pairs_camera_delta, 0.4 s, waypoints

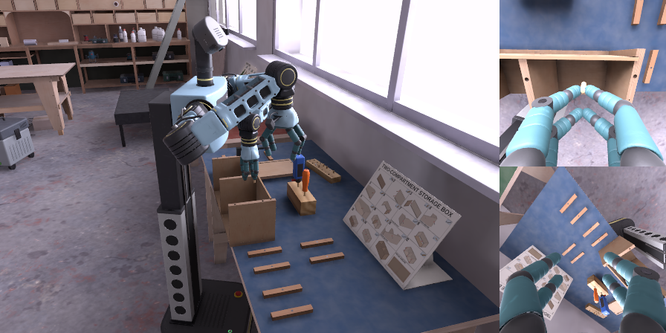R 97 -45 1058, 6 89 45, -88 -16 44, 60, tips 19 -38 131, 19 38 131, -19 38 131, -19 -39 131. L -2 37 1416, 1 90 43, 23 42 -88, 3, tips 19 10 131, 19 -9 132, -19 -6 131, -19 7 130. Base. Camera 1735, -1 -90 -43

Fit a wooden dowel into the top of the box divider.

R: position x=-1 y=-4 z=+4 rotation rx=-0.2 ry=+0.0 rz=+0.0 grip=+1 thumb thumb_x=+0 thumb_y=+0 thumb_z=+0 index index_x=+0 index_y=+1 index_z=-1 middle middle_x=+0 middle_y=+0 middle_z=+0 ring ring_x=+0 ring_y=+0 ring_z=+0 | L: position x=-1 y=-3 z=+4 rotation rx=-0.1 ry=+0.0 rz=+0.0 grip=-3 thumb thumb_x=+0 thumb_y=-6 thumb_z=-2 index index_x=-2 index_y=+11 index_z=-5 middle middle_x=+0 middle_y=+5 middle_z=-2 ring ring_x=+0 ring_y=-4 ring_z=-2 | base forward=-25 left=+66 turn_left=+0.0
